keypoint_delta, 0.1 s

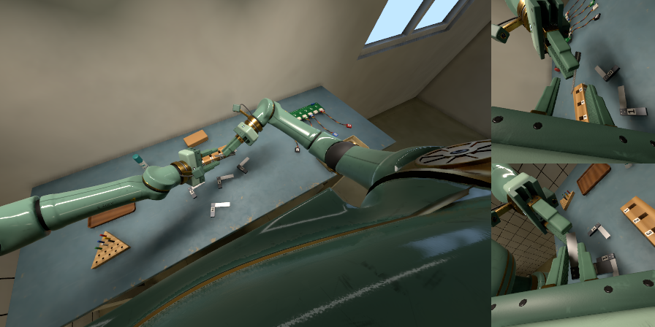R -71 477 359, -73 42 -55, -30 53 80, 15. L -109 477 335, 60 41 69, 4 84 -54, 40. Camera 655, 0 84 54, 100 0 0

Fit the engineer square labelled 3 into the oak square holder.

R500500500495507512504491488 L503502504500500501500500501
